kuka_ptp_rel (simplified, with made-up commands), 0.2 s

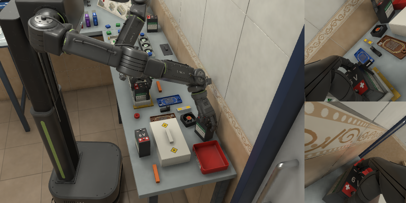R joints 79 14 -120 44 65 -64 108, 668 -237 991, 0 0 -100, 53 -85 0, 80, tips 13 -6 104, 20 87 104, 5 85 105, -9 34 55, -18 33 50. L joints 88 -5 -132 109 47 -81 145, 381 -28 991, -1 2 -100, -97 -25 0, 65, tips 13 -1 104, 20 -78 105, 5 -78 105, -8 -36 47, -18 -35 43. Torso joints 927. Base. Camera 452 -1049 1886, -1 72 -69, 100 2 1

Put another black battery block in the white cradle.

R: PTP_REL {A1 -0.65, A2 -0.46, A3 0.08, A4 -1.18, A5 0.00, A6 0.44, A7 -0.35}
R: GRIP(69.8)
R: SET_thumb({thumb_x 0.0, thumb_y 2.0, thumb_z 0.0})
R: SET_index({index_x 0.5, index_y -2.3, index_z 1.7})
R: SET_middle({middle_x 0.0, middle_y -8.3, middle_z 0.0})
L: PTP_REL {A1 -0.01, A2 0.04, A3 0.00, A4 -0.04, A5 -0.01, A6 0.05, A7 -0.05}
L: GRIP(51.6)
L: SET_thumb({thumb_x -1.0, thumb_y 24.1, thumb_z 1.0})
L: SET_index({index_x 1.0, index_y -13.1, index_z -1.0})
L: SET_middle({middle_x 0.0, middle_y -12.1, middle_z 1.0})
